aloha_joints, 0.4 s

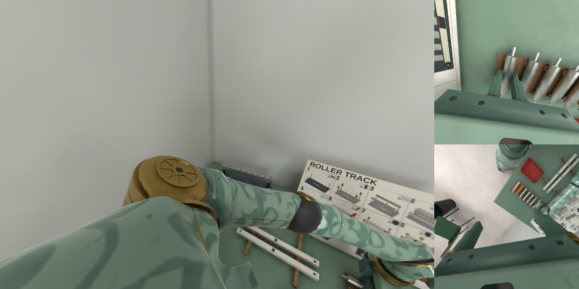R joints 144 34 -99 94 -97 133 -167, 379 -161 1355, 0 0 -100, 0 100 0, 110. L joints 67 2 -79 38 -141 88 -39, 567 85 821, 0 0 -100, -77 -64 0, 19. Torso joints 383. Base. Head 72 32. Camera 79 85 1443, 27 81 -53, 95 -31 0
[1.168, 0.039, -1.373, 0.657, -2.459, 1.532, -0.689, 0.17, 2.516, 0.596, -1.733, 1.644, -1.695, 2.329, -2.909, 1.00, 0.383, 0.000, 0.000, 0.000, 1.252, 0.553]

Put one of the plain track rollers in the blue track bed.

[1.209, 0.215, -1.395, 0.983, -2.479, 1.659, -0.548, 0.00, 2.516, 0.594, -1.732, 1.644, -1.694, 2.329, -2.907, 1.00, 0.383, 0.000, 0.000, 0.000, 1.251, 0.553]
